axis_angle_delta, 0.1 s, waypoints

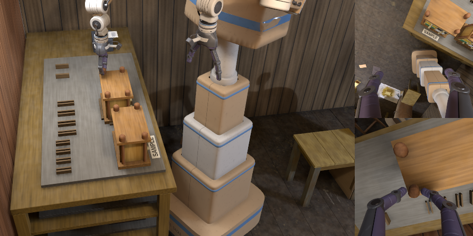R 423 -358 167, 0 0 -100, 73 68 0, 29, tips 0 -23 146, 0 23 147. L 360 196 418, 0 0 -100, 0 -100 0, 126, tips 0 75 146, 0 -74 147. Base. Camera 1336 1091 1205, -55 -57 -61, -74 67 4

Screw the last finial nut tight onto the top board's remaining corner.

right position: 0.0 0.0 -0.1; rotation: 0.00 0.00 1.00 27.0; gripper: 2.8; thumb: 0.0 0.0 0.0; index: 0.0 0.0 0.0
left position: 0.0 0.0 0.0; rotation: -0.58 -0.81 0.10 0.1
base: 0.0 0.0 0.0
